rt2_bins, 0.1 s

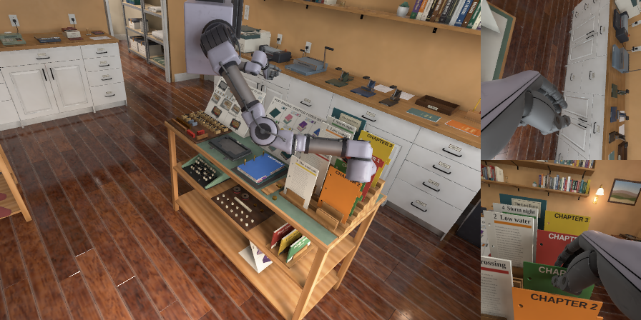R 581 -375 261, -1 60 -80, 83 45 33, 13, tips 15 33 124, 22 62 125, 5 61 126, -11 40 66, -27 38 59. L 403 513 354, 94 30 -19, 33 -58 74, 13, tips 15 -33 125, 22 -61 125, 5 -61 126, -11 -40 66, -27 -38 59. Base. Camera 66 -1240 867, 7 82 -56, 100 -3 8

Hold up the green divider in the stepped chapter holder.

0 128 128 128 128 128 128 243 128 129 127 128 128 128 128 127 128 128 128 128 128 128 128 128 128 128 128 128 128 220 128 128 128 128 128 128 128 128 128 128 128 128 128 128 128 128 128 128
